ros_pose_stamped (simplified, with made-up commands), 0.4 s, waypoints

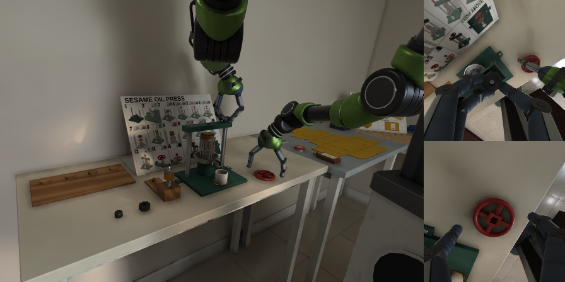R 574 -148 858, 0 0 -100, -65 -76 0, 113, tips 0 -66 146, 12 65 147, -12 65 147. L 639 7 1042, -1 0 -100, -37 -93 0, 14, tips 0 16 143, 12 -25 147, -12 -6 143. Base. Camera -207 314 1242, 91 -27 -31, -26 -96 8
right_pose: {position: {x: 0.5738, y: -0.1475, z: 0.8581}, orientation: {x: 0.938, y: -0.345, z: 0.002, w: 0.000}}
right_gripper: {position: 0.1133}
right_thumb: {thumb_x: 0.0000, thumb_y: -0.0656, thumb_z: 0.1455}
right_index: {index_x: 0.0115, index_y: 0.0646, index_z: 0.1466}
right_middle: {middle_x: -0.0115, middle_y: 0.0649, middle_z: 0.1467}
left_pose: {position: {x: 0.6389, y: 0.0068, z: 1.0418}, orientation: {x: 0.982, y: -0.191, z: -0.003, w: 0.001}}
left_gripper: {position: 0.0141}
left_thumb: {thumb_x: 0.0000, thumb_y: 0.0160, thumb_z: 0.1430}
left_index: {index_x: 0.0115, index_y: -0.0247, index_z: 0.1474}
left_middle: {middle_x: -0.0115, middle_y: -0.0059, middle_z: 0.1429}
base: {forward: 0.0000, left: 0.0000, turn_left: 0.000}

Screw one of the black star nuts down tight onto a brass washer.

right_pose: {position: {x: 0.5749, y: -0.1477, z: 0.8571}, orientation: {x: 0.938, y: -0.345, z: 0.001, w: 0.001}}
right_gripper: {position: 0.1136}
right_thumb: {thumb_x: 0.0000, thumb_y: -0.0659, thumb_z: 0.1454}
right_index: {index_x: 0.0115, index_y: 0.0649, index_z: 0.1464}
right_middle: {middle_x: -0.0115, middle_y: 0.0649, middle_z: 0.1461}
left_pose: {position: {x: 0.6482, y: 0.0046, z: 1.0445}, orientation: {x: 0.996, y: -0.087, z: 0.002, w: 0.002}}
left_gripper: {position: 0.0277}
left_thumb: {thumb_x: 0.0000, thumb_y: 0.0254, thumb_z: 0.1436}
left_index: {index_x: 0.0115, index_y: -0.0317, index_z: 0.1469}
left_middle: {middle_x: -0.0115, middle_y: -0.0199, middle_z: 0.1442}
base: {forward: 0.0000, left: -0.0001, turn_left: 0.000}
